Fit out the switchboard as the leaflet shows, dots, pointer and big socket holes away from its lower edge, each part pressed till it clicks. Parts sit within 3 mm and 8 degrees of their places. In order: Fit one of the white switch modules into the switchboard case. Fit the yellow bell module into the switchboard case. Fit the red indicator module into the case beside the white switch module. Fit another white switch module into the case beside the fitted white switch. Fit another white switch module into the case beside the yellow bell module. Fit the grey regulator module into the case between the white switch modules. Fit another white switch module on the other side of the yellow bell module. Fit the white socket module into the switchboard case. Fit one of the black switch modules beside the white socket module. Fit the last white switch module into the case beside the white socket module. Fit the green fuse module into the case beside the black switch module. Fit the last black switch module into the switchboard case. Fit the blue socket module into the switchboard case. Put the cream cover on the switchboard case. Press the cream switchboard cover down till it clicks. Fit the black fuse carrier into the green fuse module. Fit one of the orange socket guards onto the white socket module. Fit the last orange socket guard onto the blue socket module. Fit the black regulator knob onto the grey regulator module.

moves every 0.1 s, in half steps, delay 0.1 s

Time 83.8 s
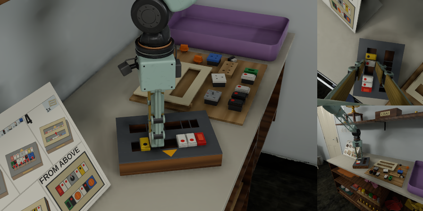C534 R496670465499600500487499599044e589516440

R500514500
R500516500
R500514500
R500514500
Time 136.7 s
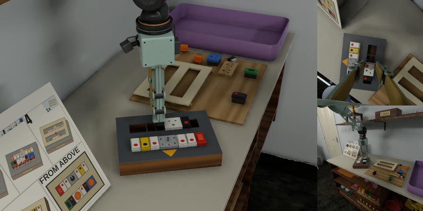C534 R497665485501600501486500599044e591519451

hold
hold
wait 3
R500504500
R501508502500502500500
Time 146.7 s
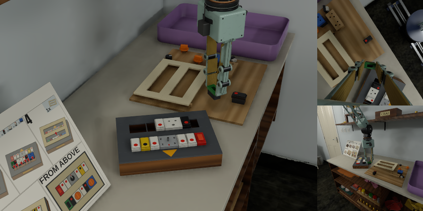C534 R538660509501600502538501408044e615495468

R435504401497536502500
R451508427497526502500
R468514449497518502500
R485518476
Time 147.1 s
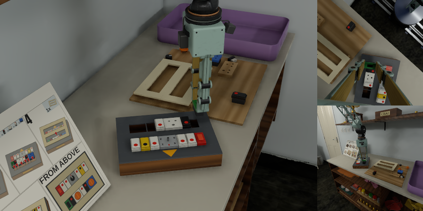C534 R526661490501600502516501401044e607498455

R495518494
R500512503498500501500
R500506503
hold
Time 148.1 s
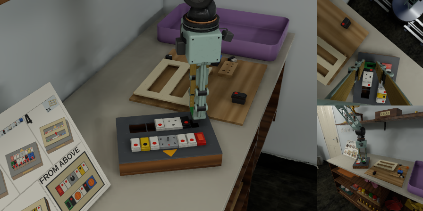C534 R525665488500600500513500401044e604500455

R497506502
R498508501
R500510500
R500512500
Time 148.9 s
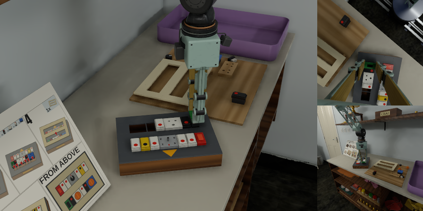C534 R524669489501600500513500401044e603503455

R500510500
R500512500
R500512500
R500512500
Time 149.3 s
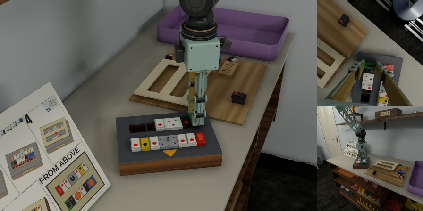C534 R524670489500600500513500401044e602504456

R500514500
R500512500
R500512500
R500516500
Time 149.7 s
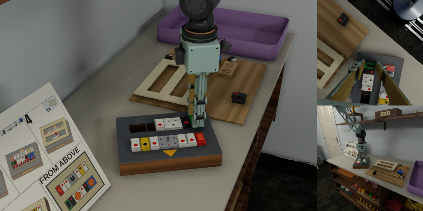C534 R524672489500600500513500401044e602505456

R500520500
R500522500
R500520500
R500524500
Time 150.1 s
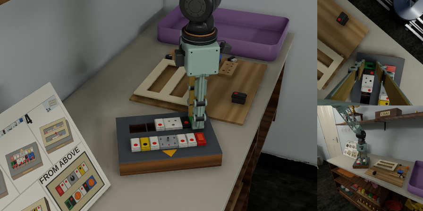C534 R524673489500600500513500401044e601506456

R500528500
R500532500
R500534500
R500502500
hold
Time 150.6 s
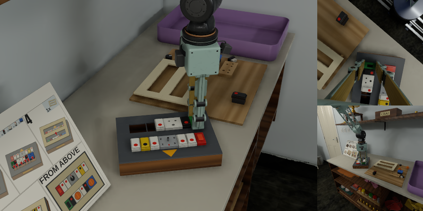C534 R524674489500600500513500401045e601506456

hold
hold
hold
hold
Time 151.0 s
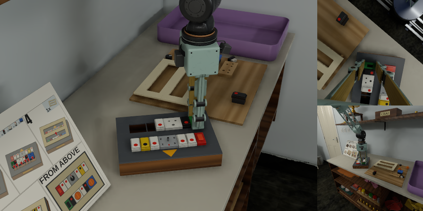C534 R524674489500600500513500401044e601506456

R500502500500500500514
hold
hold
hold
R500498500
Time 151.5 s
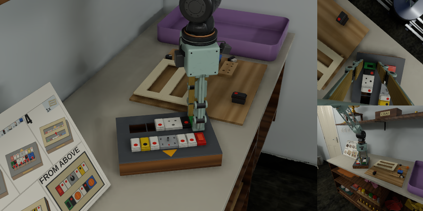C534 R524674489500600500513500401059e601506456

R502496499
R503488500
R502476503
R511460514500492500500
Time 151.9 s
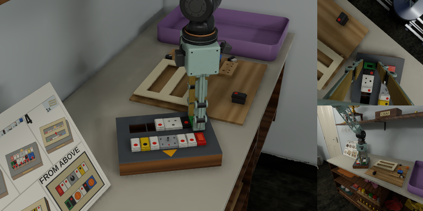C534 R524673489500600500513500401059e602505456

R533448538498474501500
R559450563497458500500
R578468582499444498500
R581488590499436498500
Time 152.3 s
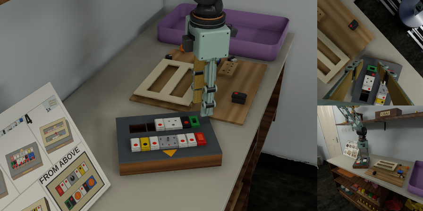C534 R531663496500600500530500404059e608497459

R585504592499434498500
R586510593499434498500
R585520592500434497500
R582528588502436499500
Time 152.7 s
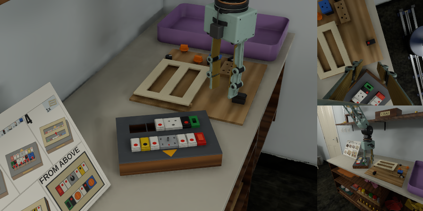C534 R548663514499600499570500428059e619494472

R567534570502448499500
R547532550502462499500
R522526526503480498500
R509522508
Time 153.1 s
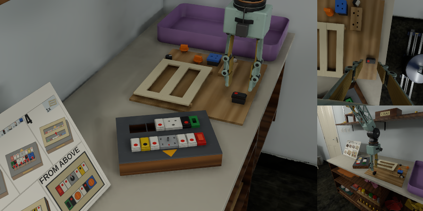C534 R562669530499600498592500460059e625496483

R500514500
R499510498
hold
hold
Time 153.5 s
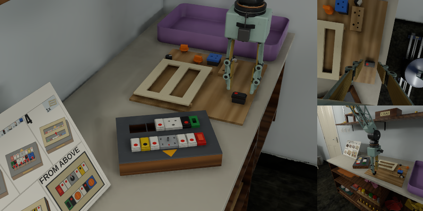C534 R563672531500600499593500463059e624498484

hold
R500510500
R500520500499502498500
R500528500
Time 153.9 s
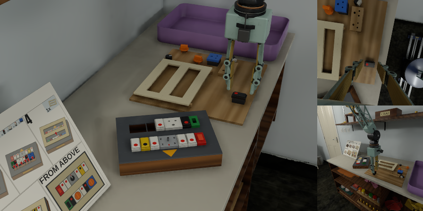C534 R563673531500600500593500462059e623498484

R498524501
R498514501501500502500
hold
hold
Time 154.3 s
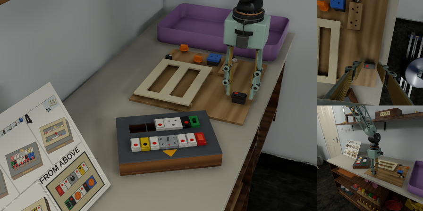C534 R563678531501600499592499462059e621502486

hold
R502500499500500500477
hold
R500500500
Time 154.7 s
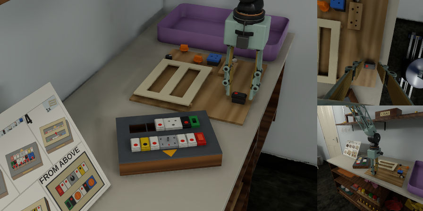C534 R563678531500600500592500462059e622501486

hold
hold
hold
hold
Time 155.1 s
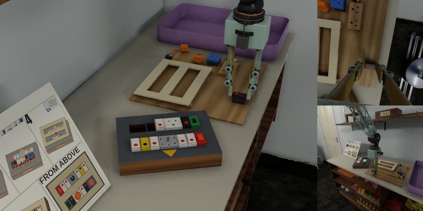C534 R563678531500600500592500462044e622501486

hold
R496484498500498500500
R488466491500494500500
R465450476500476500500
R439450461500454500500
R420458449500438497500
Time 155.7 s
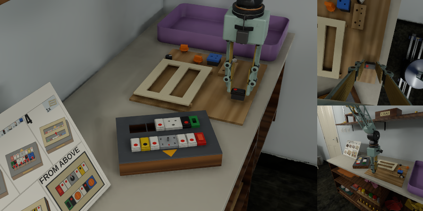C534 R560672529499600500595501468044e622498483

R412468445500432497500
R411476444498430501500
R411482444498428501500
R414484444498428504500
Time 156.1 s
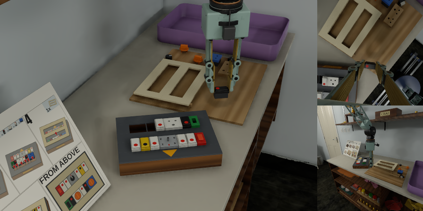C534 R543664518502600500599498515044e615499473

R412486445500428503500
R415488446500428503500
R415492446500430503500
R415494446500430503500
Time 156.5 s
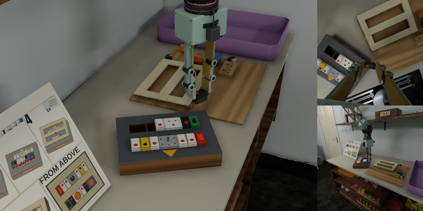C534 R525661506502600500578498563044e606504464

R415494446498430504500
R415498446498428501500
R416500447500430503500
R420502449500434503500
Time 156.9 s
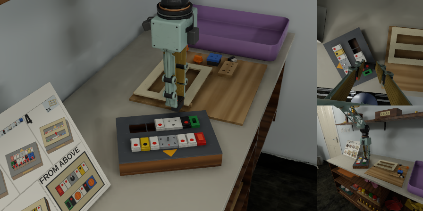C534 R508660495502600500536499593044e598512457

R430506455498440504500
R447512465498452504500
R463514477500468503500
R482516489501484504500
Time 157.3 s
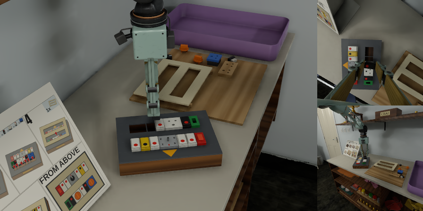C534 R493661485502600500493500600044e590521451

R492516496500496503500
R500512500
R501508502
hold
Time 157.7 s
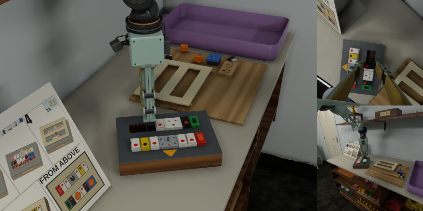C534 R490664484501600501487500599044e589524450

R500502500
hold
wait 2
R500504500
R500508500498500501500
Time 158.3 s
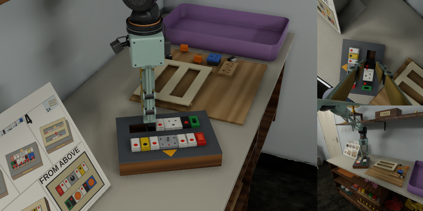C534 R491664484501600500487500599044e589524450

R500512500
R500510500
R500510500
R500510500
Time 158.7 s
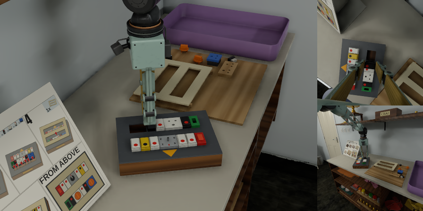C534 R491666484500600500487500599044e588525451

R500512500
R500512500
R500510500
R500510500
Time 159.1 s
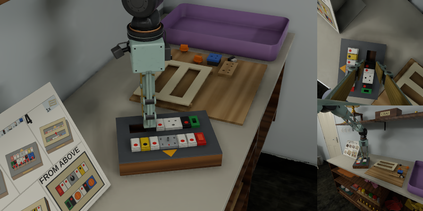C534 R491669484500600500487500599044e588526451

R500512500
R500512500
R500514500
R500516500
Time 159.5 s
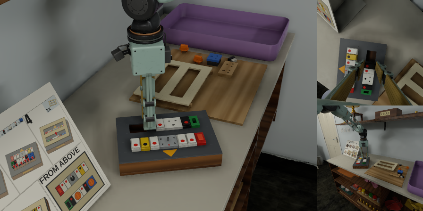C534 R491670484500600500487500599044e587527451

R500514500
R500516500
R500520500
R500522500
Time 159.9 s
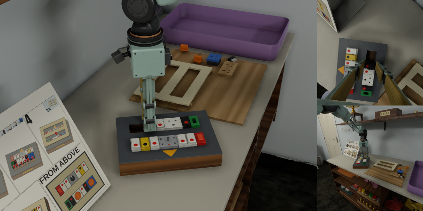C534 R491672484500600500487500599044e587529451

R502524499
R502524499
R502528499
R500534500
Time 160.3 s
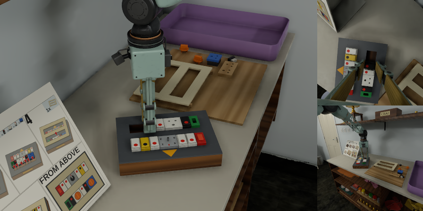C534 R491673484500600500487500599044e587529451

R502536499
R498502501
R500502500
hold
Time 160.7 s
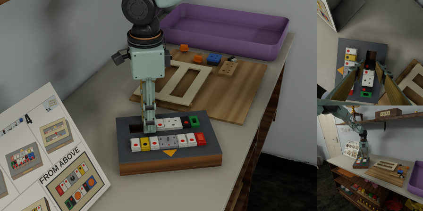C534 R490673484500600500487500599044e587529451

hold
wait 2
R500502500500500500514
hold
R502502499
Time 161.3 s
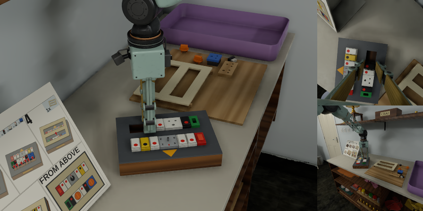C534 R491673484500600500487500599044e587529451

hold
hold
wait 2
R500498500
R502494499
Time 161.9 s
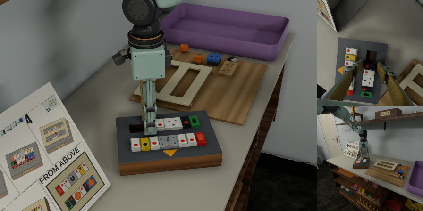C534 R491673484500600500487500599059e587529451

R509484498
R517470500501502502500
R539454519500514500500
R560442545500528500500
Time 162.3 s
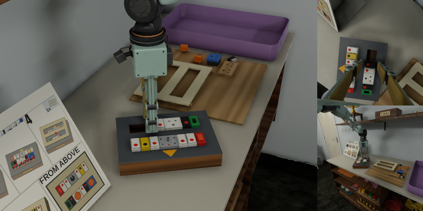C534 R492670484500600500487500599059e588525451

R574448580499544498500
R576460603499556498500
R572480618499562498500
R569488623499566498500
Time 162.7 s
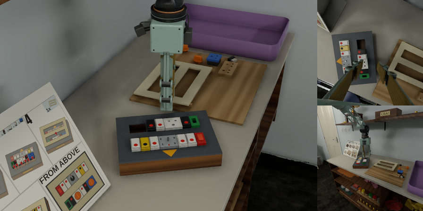C534 R506660498499600501516500599059e598512458

R564494624499566498500
R560502625500566497500
R560506625500564497500
R558506626500564497500
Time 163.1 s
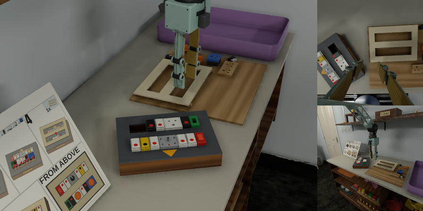C534 R519659523499600500560501580059e607511474

R558510629502564499500
R553512630503566498500
R554516627503566498500
R552518628504564499500
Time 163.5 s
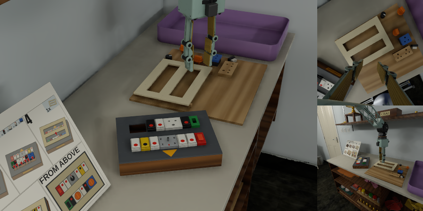C534 R531660550500600499590501544059e613517489

R553518630503564500500
R550522629503564500500
R547526624503562500500
R543526615504558499500
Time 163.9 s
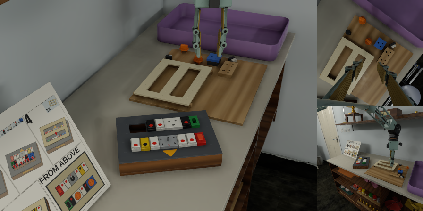C534 R542664576500600499600500498059e619528505

R535526591504546499500
R523526565504532499500
R510524534506518501500
R502520513
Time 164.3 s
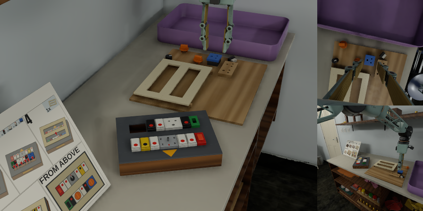C534 R550669596501600498593499464059e624542516

R499514498
R498508497
R499504498
R499502498
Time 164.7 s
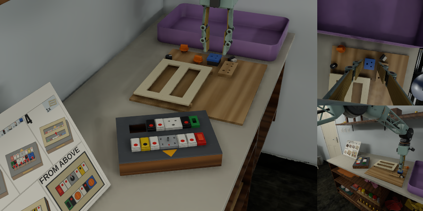C534 R550672597500600500592500462059e624543517

hold
hold
hold
R498510501
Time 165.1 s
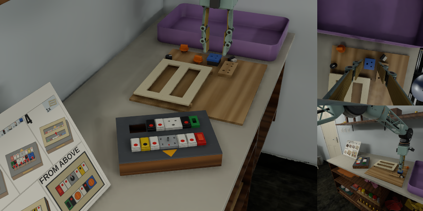C534 R550672597500600501592500462059e624543517

R497522500
R497530500
R500526500
R500512500
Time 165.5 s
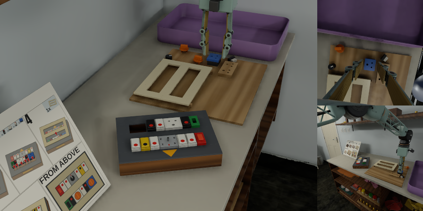C534 R550676597501600500593500462059e623546517

R500504500
hold
hold
R500500500500500500477
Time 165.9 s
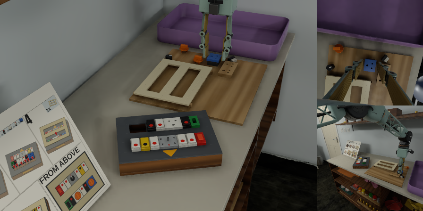C534 R549678597500600501593500462059e623546517

hold
hold
hold
hold
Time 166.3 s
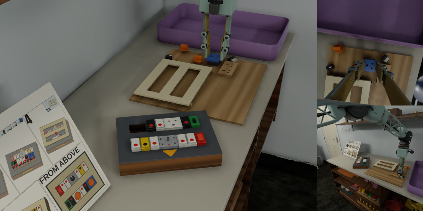C534 R549678597500600501593500462045e623546517

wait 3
R498484497500498500500
R492468486500496500500
R476456461500484500500
R460458432499470498500
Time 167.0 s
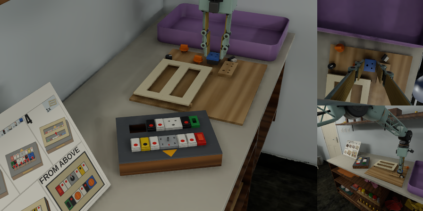C534 R549675596500600501593500463045e623544516

R446464410499456498500
R439466396499448498500
R435474391499446498500
R434480387499444498500
